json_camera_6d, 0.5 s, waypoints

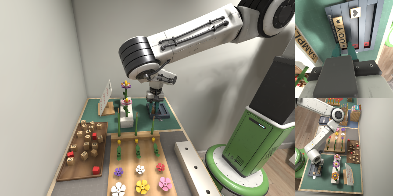R 35 73 823, -8 86 50, 98 -2 18, 25. Base. Camera 508, 8 -87 -49
{"arm": {"position": [0.035, 0.073, 0.823], "rotation": [-0.167, -0.502, 0.849, 0.983, -0.017, 0.183], "gripper": 0.025}, "base": [0.000, 0.000, 0.000]}

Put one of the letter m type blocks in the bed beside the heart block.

{"arm": {"position": [0.005, -0.055, 0.730], "rotation": [-0.609, -0.438, 0.661, 0.789, -0.248, 0.562], "gripper": 0.025}, "base": [0.000, 0.000, 0.000]}
